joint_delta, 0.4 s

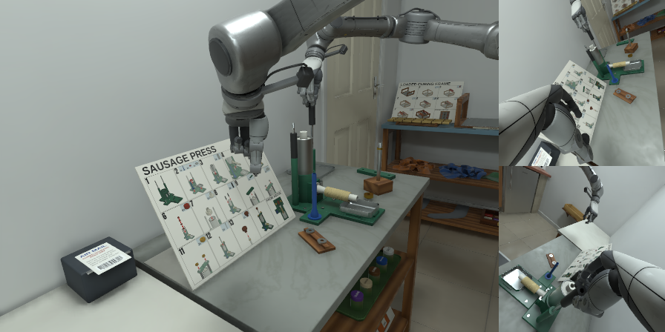R joints 94 52 -76 91 128 -61 -43, 646 -56 1076, 0 2 -100, -11 99 2, 12, tips 16 35 134, 26 64 135, 6 63 135, -11 47 60. L joints 74 115 -80 124 122 -42 -30, 471 467 1023, 0 0 -100, -71 70 0, 20, tips 16 -25 122, 17 -76 123, 7 -47 80, -11 -43 71. Torso joints 692. Base. Camera 108 899 1202, 63 -72 -30, -77 -64 -7

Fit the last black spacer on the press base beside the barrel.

R473492476510486538485488t496515495i499492498m500492496r500500500 L500500500500500500500499m500500500r500500500 B500500500
